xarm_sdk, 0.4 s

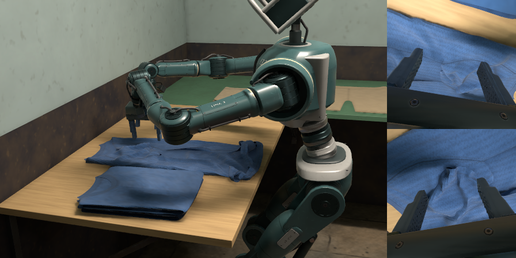R 580 -81 901, 3 13 -99, -99 13 -1, 70. L 508 113 929, 0 -17 -99, 100 4 0, 79. Base. Camera -69 1571 1489, 26 -91 -33, -96 -26 -3
right.set_servo_cartesian([580.4, -80.8, 900.9, -179.2, 7.7, -97.6])
right.set_gripper_position(544)
left.set_servo_cartesian([507.9, 112.6, 928.8, -179.8, 9.8, 92.4])
left.set_gripper_position(607)
base.move(0.0, 0.0, 0.0)

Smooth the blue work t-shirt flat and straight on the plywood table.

right.set_servo_cartesian([582.7, -79.3, 894.2, -179.3, 7.0, -102.7])
right.set_gripper_position(497)
base.move(0.1, -0.1, 0.0)
